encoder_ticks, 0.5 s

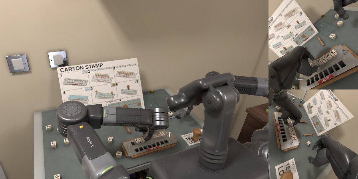R joints 143 64 -123 123 100 -51 17, 443 -201 110, 0 0 -100, 76 65 0, 15, tips 15 26 124, 15 69 125, 6 44 74, -10 40 66, -21 39 60. L joints 110 18 -94 124 61 -95 106, 419 -9 50, 4 0 -100, -100 0 -4, 9, tips 15 -30 124, 15 -64 125, 6 -45 63, -10 -43 56, -22 -42 51. Torso joints 189. Base. Camera -206 332 723, 78 -34 -52, -38 -92 4
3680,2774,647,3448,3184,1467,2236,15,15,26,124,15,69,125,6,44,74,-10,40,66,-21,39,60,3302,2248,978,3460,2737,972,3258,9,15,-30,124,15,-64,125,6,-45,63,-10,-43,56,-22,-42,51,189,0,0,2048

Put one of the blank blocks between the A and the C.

3680,2774,647,3448,3184,1467,2235,15,15,26,124,15,68,125,7,43,74,-10,40,66,-21,39,60,3296,2255,975,3463,2729,978,3259,0,16,-40,121,16,-54,122,6,-45,63,-10,-44,56,-21,-42,51,189,0,0,2048
